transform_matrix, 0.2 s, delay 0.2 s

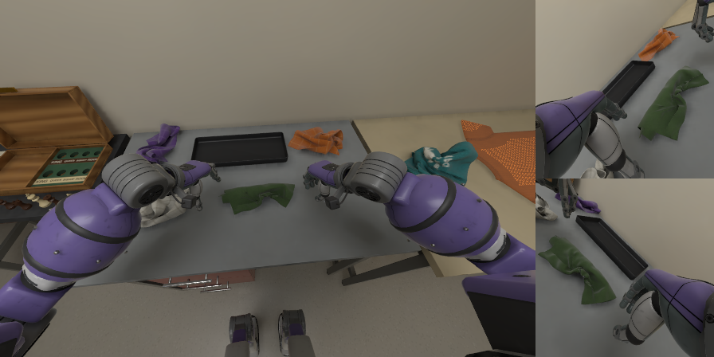R 400 -163 892, 0 0 -100, 94 33 0, 29, tips 15 25 124, 21 69 125, 4 68 125, -13 69 122. L 420 142 903, 0 0 -100, -93 36 0, 88, tips 15 4 125, 23 -96 127, 6 -102 125, -10 -40 66. Base. Head -5 55. Camera 143 -6 1341, 57 -5 -82, -9 -100 0
right matrix: -0.330 0.944 0.001 0.400 0.944 0.330 0.001 -0.163 0.001 0.001 -1.000 0.892; gripper: 0.029; thumb: 0.015 0.025 0.124; index: 0.021 0.069 0.125; middle: 0.004 0.068 0.125; ring: -0.013 0.069 0.122
left matrix: -0.362 -0.932 0.003 0.420 -0.932 0.362 -0.003 0.142 0.002 -0.003 -1.000 0.903; gripper: 0.088; thumb: 0.015 0.004 0.125; index: 0.023 -0.096 0.127; middle: 0.006 -0.102 0.125; ring: -0.010 -0.040 0.066
base: 0.000 0.000 0.000
head: -0.086 0.958

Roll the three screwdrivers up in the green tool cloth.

right matrix: -0.233 0.973 0.001 0.406 0.973 0.233 0.001 -0.149 0.001 0.001 -1.000 0.885; gripper: 0.020; thumb: 0.016 0.032 0.123; index: 0.021 0.064 0.125; middle: 0.004 0.065 0.125; ring: -0.013 0.068 0.122
left matrix: -0.521 -0.853 0.002 0.416 -0.853 0.521 -0.002 0.123 0.000 -0.002 -1.000 0.896; gripper: 0.055; thumb: 0.015 -0.016 0.125; index: 0.023 -0.084 0.125; middle: 0.006 -0.081 0.125
